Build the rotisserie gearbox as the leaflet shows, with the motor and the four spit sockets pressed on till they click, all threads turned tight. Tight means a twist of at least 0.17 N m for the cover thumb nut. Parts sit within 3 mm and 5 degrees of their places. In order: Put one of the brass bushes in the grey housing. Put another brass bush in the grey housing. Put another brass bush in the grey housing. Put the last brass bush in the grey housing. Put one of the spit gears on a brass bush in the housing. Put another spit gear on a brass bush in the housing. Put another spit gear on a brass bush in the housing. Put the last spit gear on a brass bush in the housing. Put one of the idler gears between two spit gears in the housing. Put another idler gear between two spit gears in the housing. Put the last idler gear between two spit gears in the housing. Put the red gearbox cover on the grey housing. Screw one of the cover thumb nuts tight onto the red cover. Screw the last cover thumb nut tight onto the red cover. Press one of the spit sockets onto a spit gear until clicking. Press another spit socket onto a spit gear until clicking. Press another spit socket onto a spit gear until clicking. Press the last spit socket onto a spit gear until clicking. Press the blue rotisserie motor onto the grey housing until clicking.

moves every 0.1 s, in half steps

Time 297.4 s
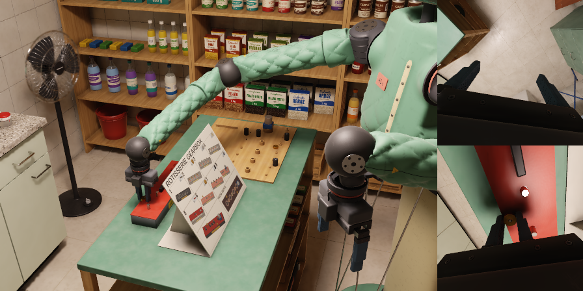C530 R428767620500600501592500461024e512678711 L555661431500600500532500405110e682624427

R502498501498500499510
R502498501498500499509
hold
hold
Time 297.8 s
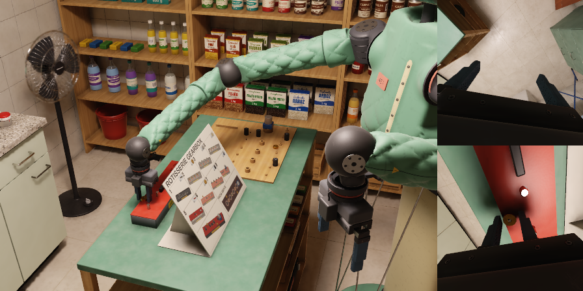C530 R428767620500600500592500461033e512678711 L555661431500600500532500405110e682624427

R501496502500498500500
R501496502500466500500
R503496503500422500500
R503498505500392500500
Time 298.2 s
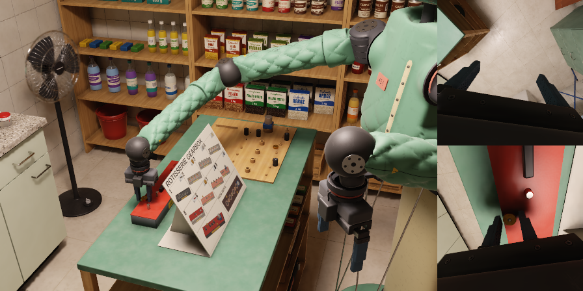C530 R428767620500600500597500476033e512678711 L555661431500600500532500405110e682624427

R501498504500382500500
R501498502500382500500
R501496502500384500500e489490474
R501496502500382500500
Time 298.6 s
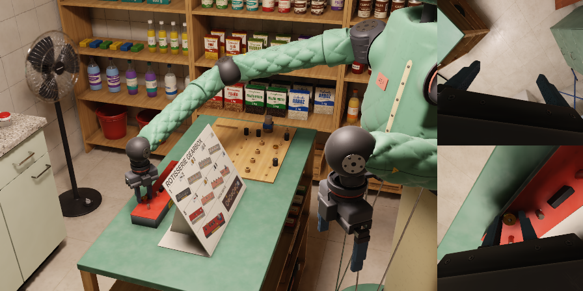C530 R428767620500600500577500564033e511676711 L555661431500600500532500405110e682624427

R499494502500384500500
R503498503500384500500
R503498503500382500500
R501498502500384500500
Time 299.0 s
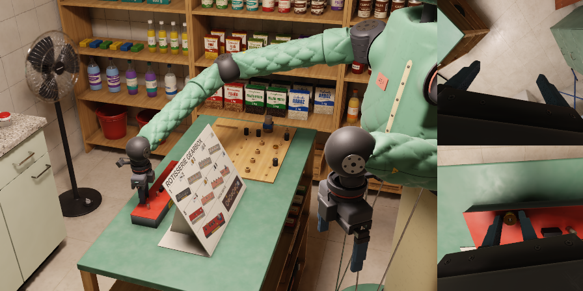C530 R428767620500600500506500600033e510674711 L555661431500600500532500405110e682624427

R501498502500382500500
R501496502500384500500
R501496502500382500500
R501496502500382500500
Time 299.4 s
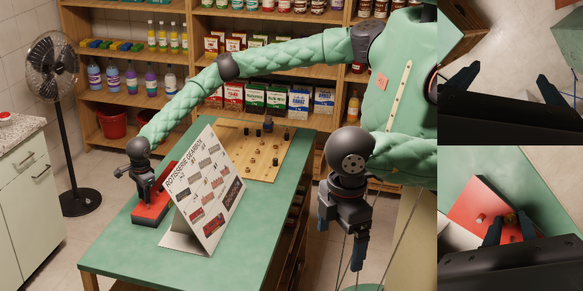C530 R428767620499600500430499571033e510672711 L555661431500600500532500405110e682624427

R501498502500382500500
R501498502500384500500
R501498502500384500500
R503496503500382500500e491496474
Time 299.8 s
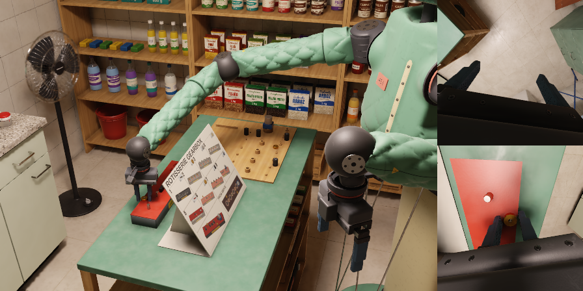C530 R428767620499600500400499496033e510672710 L555661431500600500532500405110e682624427

R503496503501382498500
R501496502500382500500
R501498502500384500500
R501498502500406500500
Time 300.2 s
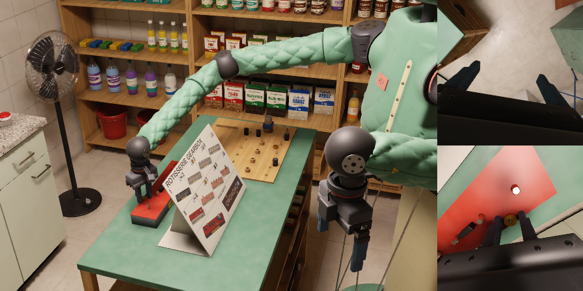C530 R428767620500600500437500423033e509670710 L555661431500600500532500405110e682624427

R501496502500440500467
R501496502500468500500
hold
hold
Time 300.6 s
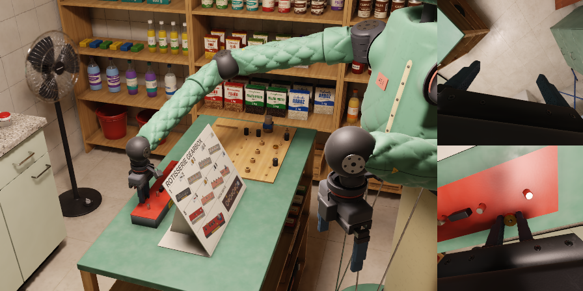C530 R428767620500600500461500408024e509669710 L555661431500600500532500405110e682624427

hold
hold
R501496502500546500500
R501496502500592500500
R501496502500616500500
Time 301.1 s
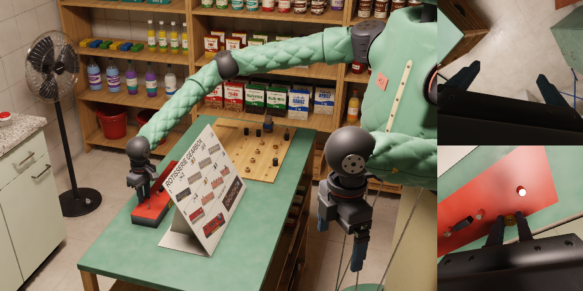C530 R428767620500600500443500418024e509670710 L555661431500600500532500405110e682624427

R501496502500616500500
R501496502499616502500e496508478
R501496502499618502500
R503496503500614500500
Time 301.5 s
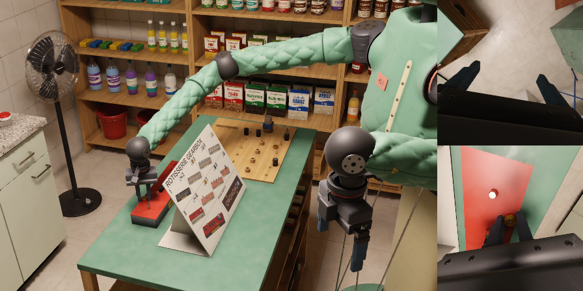C530 R428767620500600500400500497024e509671710 L555661431500600500532500405110e682624427

R503496503500616500500
R503496503499616502500
R503496503499618502500
R503496503499618502500
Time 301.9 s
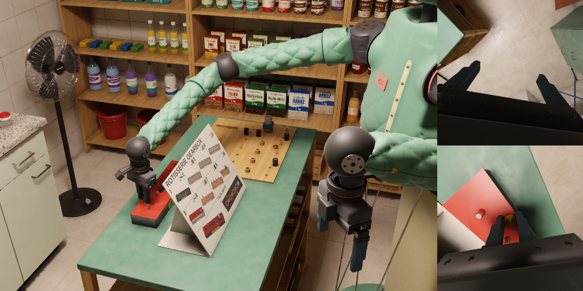C530 R427767620499600500431499572024e510672711 L555661431500600500532500405110e682624427

R503496503500616500500
R503496503500616500500e499510477
R503496503500616500500
R504496501500618500500
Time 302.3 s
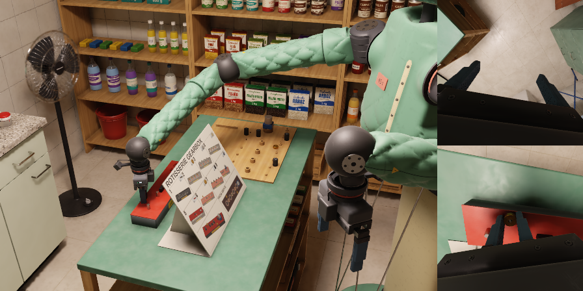C530 R427767620499600501507499600024e510674711 L555661431500600500532500405110e682624427

R504496501498616499500
R504496501498618501500
R504496501499620502500
R503496503500618500500e495512474
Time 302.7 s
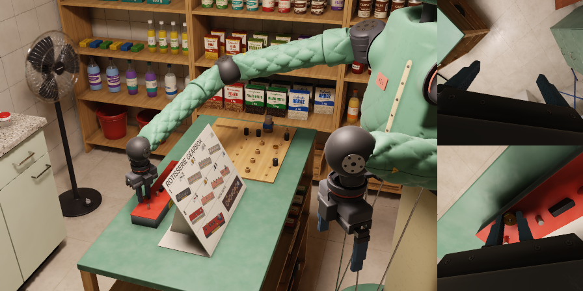C530 R428767620499600500578500563024e511676711 L555661431500600500532500405110e682624427

R501498502500614500500
R501498504498594499500
R503498505500570500500
R503498505500540500500
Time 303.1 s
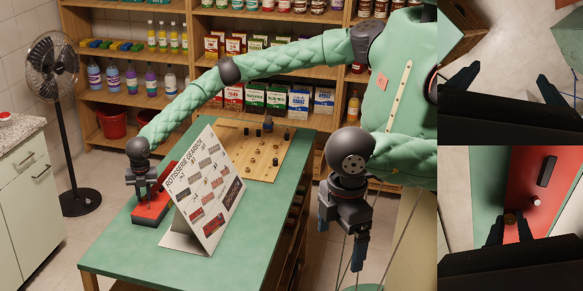C530 R428767620500600500600500507024e511677711 L555661431500600500532500405110e682624427

hold
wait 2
R503498503500500500510
R503498503500500500509
hold
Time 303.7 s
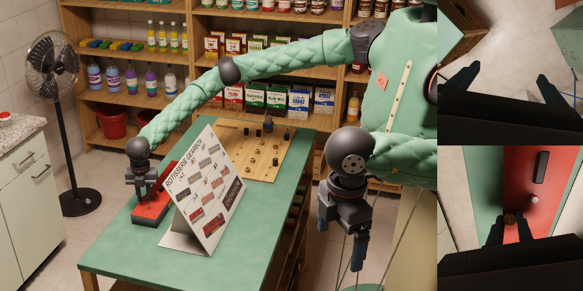C530 R428767620500600500600500495024e511677711 L555661431500600500532500405110e682624427

hold
hold
hold
hold
hold
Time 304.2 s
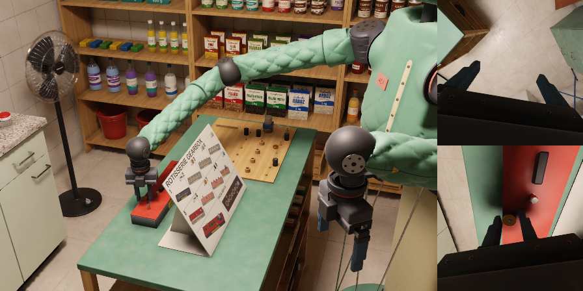C530 R428767620500600501600500495033e511677711 L555661431500600500532500405110e682624427

R501484502
R503462505
R511448524500492500505
R526448554500478500500
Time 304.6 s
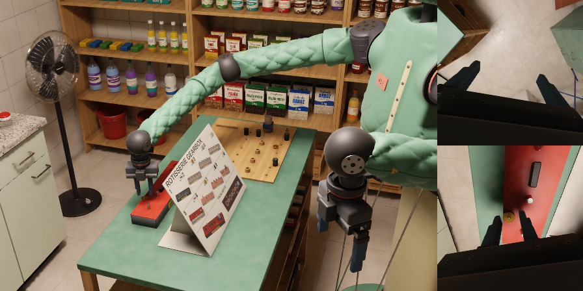C530 R429760623500600501600500499038e512674714 L555661431500600500532500405110e682624427

R537460578500466500500
R543474592498462499500
R545488593498460499500
R545494593501460498500
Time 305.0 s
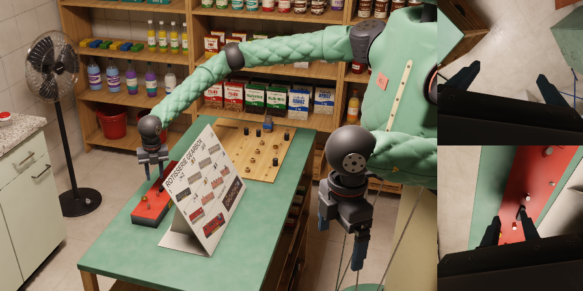C530 R438755641499600500596501526038e518670733 L556660431500600500532500405110e682624427

R544496591501460498500
R544498591501462498500
R546498591500462500500e537486565
R547498587500460500500e536482561
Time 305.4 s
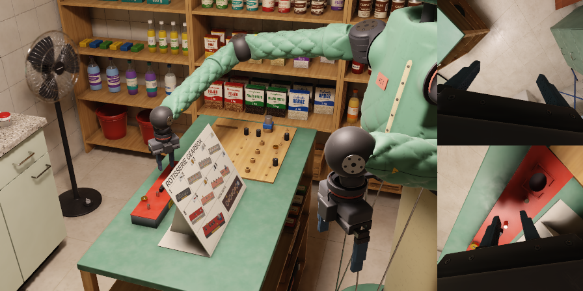C530 R447755659499600500586500552038e527667750 L555661431500600500532500405110e682624427

R549496586500460500500
R554498583501460498500
R557498580499462498500
R558500576499462498500
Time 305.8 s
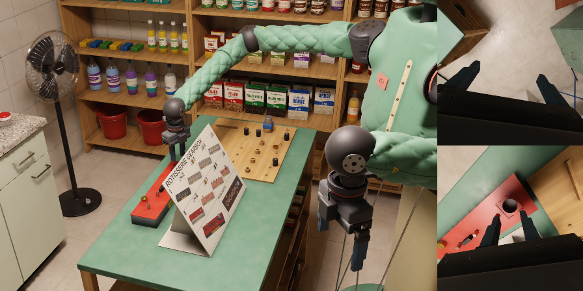C530 R458755676500600500568500574038e537663765 L555661431500600500532500405110e682624427

R560498570500462500500
R564500565500462500500
R568498560500462500500
R574498560501460498500e547476545
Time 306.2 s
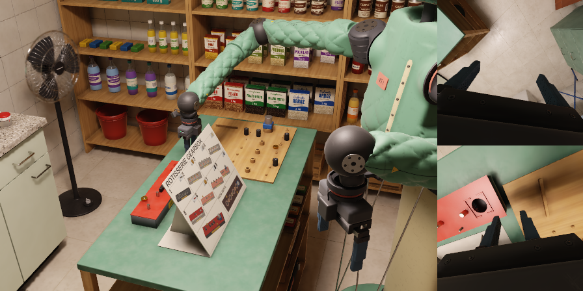C530 R469756687499600500548500588038e549659777 L555661431500600500532500405110e681624427

R577498555501460498500
R577496550500462500500
R584498548500462500500
R583498544500462500500
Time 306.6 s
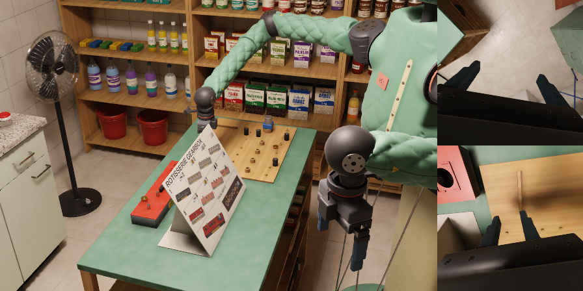C530 R485755698499600500522500598038e562654788 L555661431500600500532500405110e681624427

R588498539501460498500
R592498536501460498500
R593498532499462498500
R595500533498462499500
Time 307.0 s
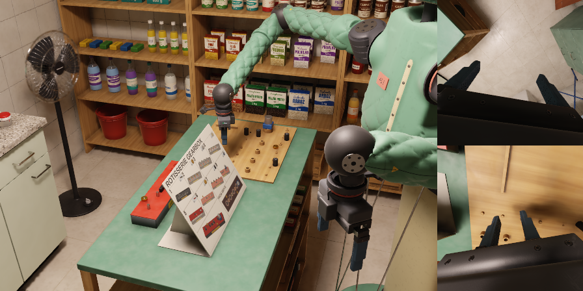C530 R505755706500600500490500600038e575649796 L555661431500600500532500405110e681624427

R597498531500462500500
R597498531500462500500
R595498531501460498500
R593498530501462498500
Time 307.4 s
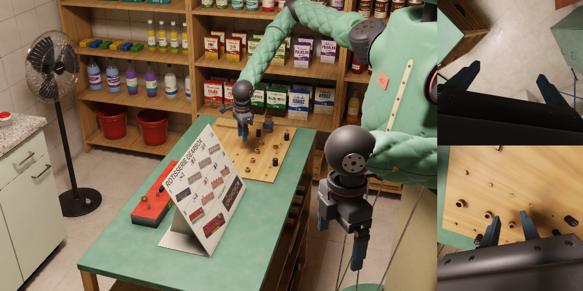C530 R525755712500600500463499593038e589643803 L555660431500600500532500405110e681624427

R593498530500462500500
R597500531498460499500e563470521
R595504531500462500500e558474515
R595510531500462500500e555474512
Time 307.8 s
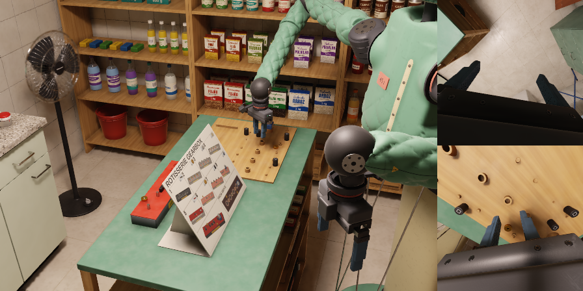C530 R544756718499600500439499579038e603636807 L555660431500600500532500405110e681624427

R595524531501462498500e541476508
R586540528501466498500e524484505
R565548522500474500500
R536548513498486499500
